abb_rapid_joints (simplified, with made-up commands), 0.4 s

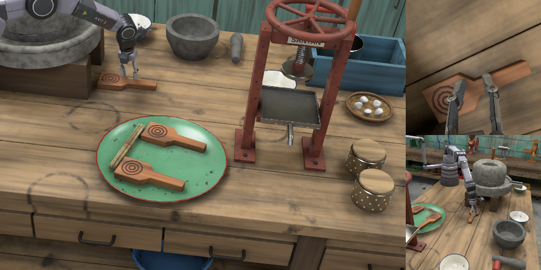R joints 9 81 43 13 47 -52, 639 -67 39, 19 14 -97, 57 -82 -1, 30. Camera -278 -1335 1078, 55 55 -63, 75 -65 9
MoveAbsJ [8.9,81.4,42.7,13.1,47.1,-52.0], v10, fine, tool0;
g_MoveTo 29.7;

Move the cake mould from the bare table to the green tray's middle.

MoveAbsJ [15.0,79.4,48.7,18.9,42.8,-62.7], v150, fine, tool0;
g_MoveTo 30.0;
